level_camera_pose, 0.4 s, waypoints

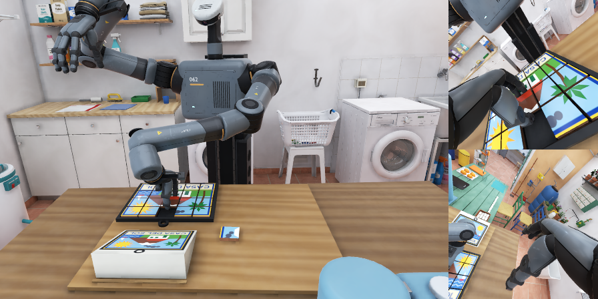R -381 44 838, 0 100 0, -30 0 -96, 96, tips 17 -13 122, 29 106 123, 6 107 125, -18 107 121. L -185 458 827, 1 99 14, -5 14 -99, 48, tips 17 -14 124, 26 -78 125, 6 -78 124, -14 -43 56. Base. Camera 497, -1 34 94, 100 3 0
R405511460500600500470500404096t500500500i500500500m500500500r500500500 L454615457501599514495514401048t500500500i500500500m500500500r500500500 B500500500

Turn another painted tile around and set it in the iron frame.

R405511459 L454610456501599514496514401056t500504500i500494500m500495500r500501502
